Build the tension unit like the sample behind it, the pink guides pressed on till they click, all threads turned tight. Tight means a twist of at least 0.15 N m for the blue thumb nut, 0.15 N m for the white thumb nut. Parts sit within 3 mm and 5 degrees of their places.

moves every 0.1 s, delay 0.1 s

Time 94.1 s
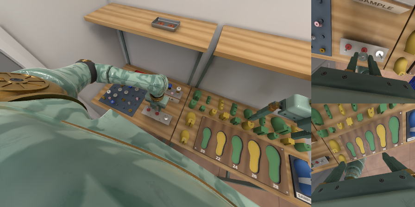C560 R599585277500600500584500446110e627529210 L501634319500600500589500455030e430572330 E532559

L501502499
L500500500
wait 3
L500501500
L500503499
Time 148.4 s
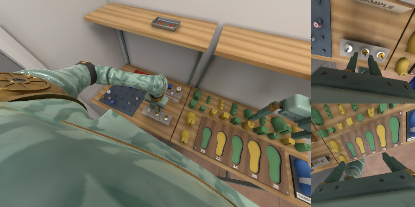C560 R599584277500600500584500446110e627528210 L498631322500600500588500453031e424569330 E532559

L460506536500506500500
L460509537500506500500
L460509537500506500500
L460509536500505500500
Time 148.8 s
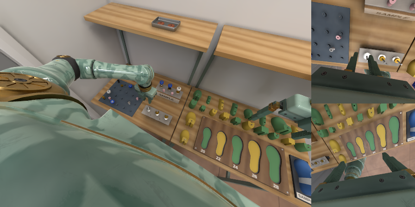C560 R600584276500600500584500446110e628528210 L482633337500600500584500446031e410562326 E532559

L460509536501505500500
L461509536501506500500
L461509536500506501500
L461509537500506501500
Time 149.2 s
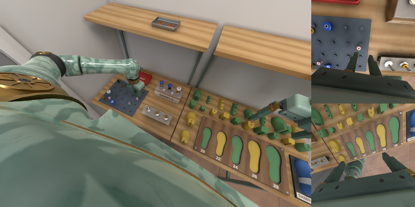C560 R600584276500600500584500446110e628528210 L465637353500600500579500439031e403557324 E532559

L460509537501506500500
L460509536501505500500
L460508536501505500500
L462509535501506500500
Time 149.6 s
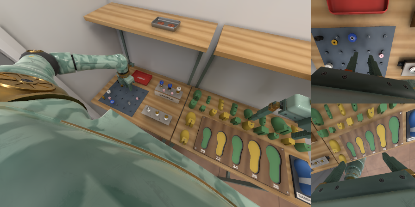C560 R600584276500600500584500446110e628528210 L448641368500600500575500433031e401556323 E532559

L466509531501505500500
L471509526500504501500
L480509518500503501500
L489508511501502500500
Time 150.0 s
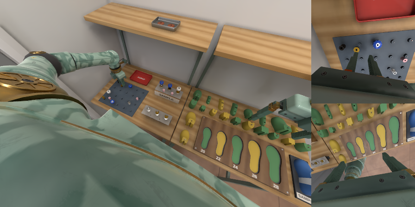C560 R600584276500600500584500446110e628528210 L436645379500600500570500429031e403558323 E532559

L496504505501501500500
hold
hold
hold
